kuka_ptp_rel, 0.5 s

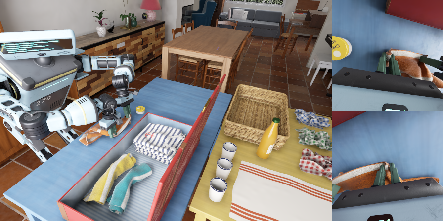R joints 120 12 -87 81 86 -88 -107, 552 -3 15, 1 5 -100, -6 -100 -5, 14. L joints 125 43 -90 112 76 -76 -110, 548 151 47, 31 -14 -94, -5 -99 13, 10. Torso joints 289. Base. Camera 1163 -676 740, -35 77 -54, 90 44 4

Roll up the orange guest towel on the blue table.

R: PTP_REL {A1 -0.01, A2 -0.70, A3 0.29, A4 -1.02, A5 0.37, A6 -0.23, A7 -0.32}
R: GRIP(6.2)
L: GRIP(5.7)
